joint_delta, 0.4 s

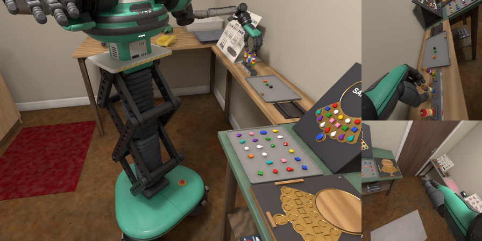R joints 66 111 -33 127 103 -76 25, 341 -377 1263, 0 0 -100, 100 0 0, 30, tips 55 104 74, 27 143 97, 5 153 102, -18 145 97, -40 123 85. L joints -47 37 71 78 91 -77 -70, 107 689 919, 0 0 -100, -99 11 0, 25, tips 15 -27 124, 21 -66 125, 4 -67 125, -13 -67 121, -28 -69 109. Torso joints 352. Base. Camera 799 -507 1334, -62 57 -55, 70 72 -4

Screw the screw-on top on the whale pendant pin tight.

R500500500501500501501499i500500500m500500499r500500500l500500500 L476415501634388638786497t500498500i500503500m500503500r500502500l500503500 B500500500
